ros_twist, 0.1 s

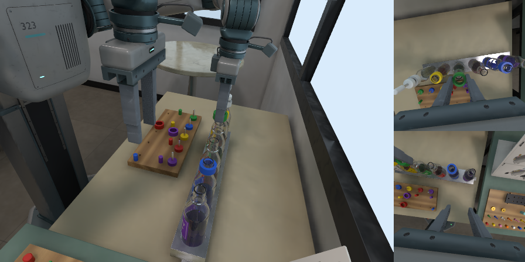R 525 -158 308, 1 0 -100, 15 -99 0, 55. L 623 79 245, 0 0 -100, 15 -99 0, 39. Base. Camera 735 -447 559, -26 77 -59, 92 38 9

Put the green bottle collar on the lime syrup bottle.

right_twist: {linear: {x: 0.000, y: 0.000, z: 0.000}, angular: {x: 0.00, y: 0.00, z: 0.00}}
right_gripper: {position: 0.055}
left_twist: {linear: {x: 0.000, y: 0.000, z: 0.000}, angular: {x: 0.00, y: 0.00, z: 0.00}}
left_gripper: {position: 0.029}
cmd_vel: {linear: {x: 0.000, y: 0.000}, angular: {z: 0.00}}
